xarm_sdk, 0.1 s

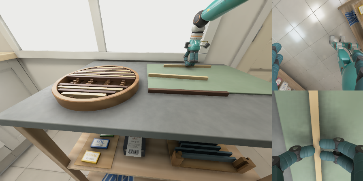R 335 -702 20, 0 0 -100, -67 74 0, 6, tips 0 -13 129, 12 10 131, -12 10 130. L 321 403 312, 0 -1 -100, 0 -100 1, 126, tips 0 75 145, 12 -74 147, -12 -74 147. Base. Head -46 33. Camera 170 -64 196, 59 -61 -54, -72 -70 0
right.set_servo_cartesian([335.2, -701.6, 19.5, -179.8, 0.0, -138.1])
right.set_gripper_position(43)
right.move_thumb(0.0, -13.1, 129.4)
right.move_index(11.5, 10.4, 130.6)
right.move_middle(-11.5, 10.4, 130.3)
left.set_servo_cartesian([320.7, 402.7, 312.2, 179.6, 0.1, 0.1])
left.set_gripper_position(850)
left.move_thumb(0.0, 75.1, 145.4)
left.move_index(11.5, -74.1, 146.5)
left.move_middle(-11.5, -74.1, 146.5)
base.move(0.0, 0.0, 0.0)
head.move(-45.9, 32.5)

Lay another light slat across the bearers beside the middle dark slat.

right.set_servo_cartesian([335.2, -701.6, 21.6, -179.8, 0.0, -138.1])
right.set_gripper_position(0)
right.move_thumb(0.0, -8.6, 126.6)
right.move_index(11.5, 7.0, 128.6)
right.move_middle(-11.5, 8.4, 128.8)
left.set_servo_cartesian([320.6, 402.8, 312.4, 179.6, 0.1, 0.1])
base.move(0.0, 0.1, 0.0)
head.move(-45.8, 32.5)
